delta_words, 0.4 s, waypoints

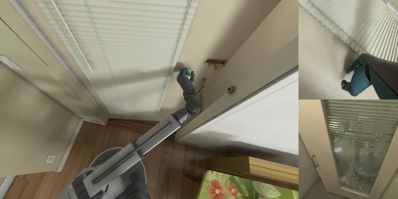R 259 613 465, 54 0 84, -84 0 54, 7, tips 15 29 122, 15 67 123, 6 36 87, -8 31 78, -18 32 70. Camera 1787, 5 91 42, 100 -5 0

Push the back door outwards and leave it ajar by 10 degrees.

R up 1 away 2 tipnear 1 close 1t499499500i500500500m500500500r500500499l500500501
